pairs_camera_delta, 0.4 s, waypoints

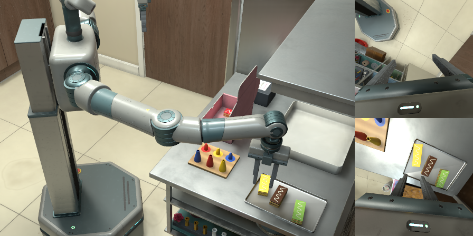R 301 224 1481, -1 79 62, 95 21 -25, 46. L -182 -504 2252, -1 78 62, -13 -62 78, 128. Base. Camera 2040, 0 -78 -62

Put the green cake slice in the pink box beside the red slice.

R: position x=+7 y=+4 z=-5 rotation rx=-0.5 ry=+1.9 rz=+0.9 | L: position x=+0 y=+0 z=+0 rotation rx=-0.1 ry=+0.0 rz=+0.1 | base forward=+0 left=+0 turn_left=+0.0
